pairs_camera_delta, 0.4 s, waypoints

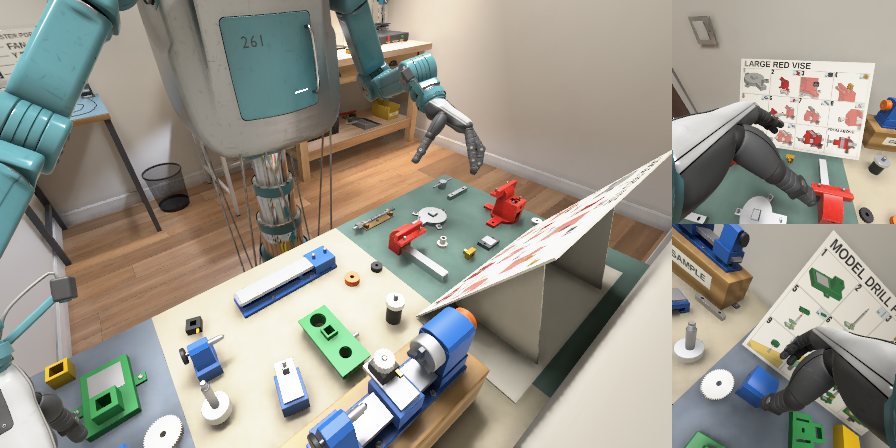R -277 261 340, 9 77 64, 60 47 -65, 64, tips 15 8 125, 21 86 126, 4 86 125. L 228 -129 660, -24 97 0, -92 -22 33, 96, tips 15 12 123, 21 -106 124, 4 -106 125. Base. Camera 503, -3 -80 -61

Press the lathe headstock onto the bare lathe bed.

R: position x=+3 y=+26 z=+24 rotation rx=-0.1 ry=-0.3 rz=+0.4 grip=+1 thumb thumb_x=+0 thumb_y=+0 thumb_z=+0 index index_x=+0 index_y=+0 index_z=+0 middle middle_x=+0 middle_y=+0 middle_z=+0 | L: position x=+0 y=+0 z=+0 | base forward=+0 left=+0 turn_left=+0.0
